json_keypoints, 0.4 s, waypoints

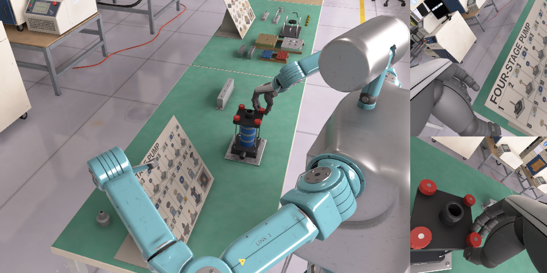R 437 -324 986, 0 0 -100, 94 -35 0, 27, tips 14 27 124, 24 69 125, 6 67 125. L 506 386 1108, -5 -13 -99, -94 34 0, 44, tips 15 -6 124, 15 -87 125, 6 -44 74. Base. Camera -6 805 1783, 42 -67 -62, -85 -53 0
{"right": {"points": [437.4, -323.6, 1106.0, 415.1, -315.9, 986.1, 458.6, -332.2, 985.9], "thumb": [14.5, 26.5, 124.0], "index": [24.0, 68.6, 125.4], "middle": [5.9, 67.4, 124.7]}, "left": {"points": [512.0, 401.6, 1226.6, 475.8, 397.0, 1107.9, 536.3, 374.9, 1107.7], "thumb": [14.8, -6.1, 124.4], "index": [14.7, -87.3, 125.5], "middle": [6.4, -43.6, 74.1]}, "base": [0.0, 0.0, 0.000]}

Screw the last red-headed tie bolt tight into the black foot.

{"right": {"points": [436.9, -324.4, 1105.0, 414.9, -316.2, 985.0, 458.6, -331.3, 984.9], "thumb": [15.5, 27.3, 125.0], "index": [24.0, 65.6, 125.4], "middle": [6.0, 66.2, 125.7]}, "left": {"points": [512.1, 401.7, 1226.5, 476.0, 397.0, 1107.8, 536.1, 375.1, 1107.6], "thumb": [14.8, -6.2, 124.4], "index": [14.7, -87.5, 125.5], "middle": [6.4, -43.4, 73.7]}, "base": [0.0, -0.2, 0.000]}
